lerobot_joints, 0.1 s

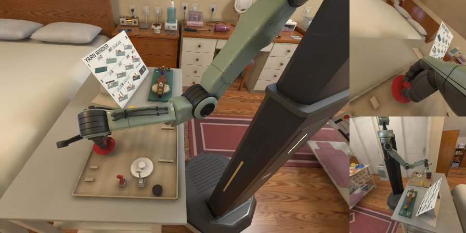R joints -91 28 74 -38 -103 85, 197 580 67, 0 0 -100, 100 -6 0, 15, tips 19 39 148, 31 73 150, 7 73 149, -13 52 68. Torso joints 633. Base. Camera -282 526 630, 62 -35 -70, -45 -89 5
{"j1.pos": -90.7, "j2.pos": 28.4, "j3.pos": 74.3, "j4.pos": -38.1, "j5.pos": -102.5, "j6.pos": 85.4, "grip.pos": 13, "thumb_x.pos": 18.7, "thumb_y.pos": 39.3, "thumb_z.pos": 148.5, "index_x.pos": 30.6, "index_y.pos": 73.2, "index_z.pos": 150.2, "middle_x.pos": 7.3, "middle_y.pos": 73.1, "middle_z.pos": 149.1, "ring_x.pos": -13.3, "ring_y.pos": 52.1, "ring_z.pos": 67.7, "t1.pos": 633.1, "forward.pos": 0.0, "left.pos": 0.0, "turn_left.pos": 0.0}

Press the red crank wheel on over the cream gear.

{"j1.pos": -90.2, "j2.pos": 27.5, "j3.pos": 78.8, "j4.pos": -38.5, "j5.pos": -104.3, "j6.pos": 82.0, "grip.pos": 0, "thumb_x.pos": 22.7, "thumb_y.pos": 64.1, "thumb_z.pos": 139.6, "index_x.pos": 28.1, "index_y.pos": 58.0, "index_z.pos": 145.3, "middle_x.pos": 7.0, "middle_y.pos": 62.5, "middle_z.pos": 144.3, "ring_x.pos": -13.3, "ring_y.pos": 52.2, "ring_z.pos": 67.7, "t1.pos": 633.1, "forward.pos": 0.0, "left.pos": 0.0, "turn_left.pos": 0.0}
